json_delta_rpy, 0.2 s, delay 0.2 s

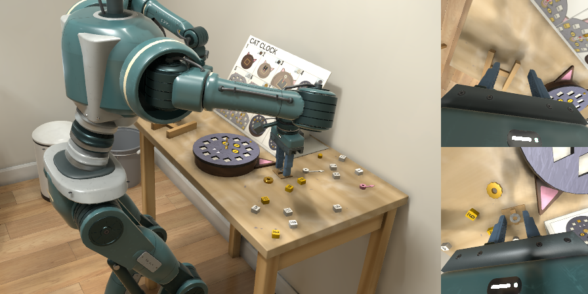R 441 -182 802, 0 0 -100, 17 99 0, 35. L 367 214 878, -1 0 -100, 42 -91 0, 60. Base. Camera -382 -1105 1519, 48 74 -47, 85 -53 4

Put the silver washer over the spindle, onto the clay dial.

{"right": {"position": {"x": 0.3, "y": 0.2, "z": -0.2}, "rotation": {"roll": -0.4, "pitch": -0.3, "yaw": -0.5}, "grip": 0.13}}
